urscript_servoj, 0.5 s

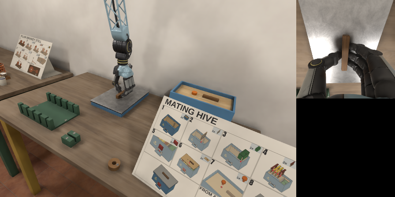R joints 21 85 -1 77 -5 19 95, 696 -268 56, -2 -5 -100, -36 -93 6, 14, tips 0 -21 175, 30 16 178, 0 16 178, -30 16 178. Torso joints 892. Base. Camera -165 -458 514, 87 3 -49, 10 -99 11
servoj([0.3587, 1.4782, -0.0248, 1.3362, -0.0952, 0.3296, 1.6658])
rq_move(232)
set_thumb([0.000, -0.021, 0.175])
set_index([0.030, 0.016, 0.178])
set_middle([0.000, 0.016, 0.178])
set_ring([-0.030, 0.016, 0.178])
set_torso([0.892])
set_base([0.000, 0.000, 0.0000])

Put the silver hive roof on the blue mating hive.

servoj([0.3720, 1.3153, -0.0193, 1.4931, -0.1109, 0.3293, 1.5945])
rq_move(255)
set_thumb([0.000, 0.003, 0.163])
set_index([0.030, 0.001, 0.172])
set_middle([0.000, 0.001, 0.172])
set_ring([-0.030, 0.001, 0.172])
set_base([0.000, 0.000, 0.0002])
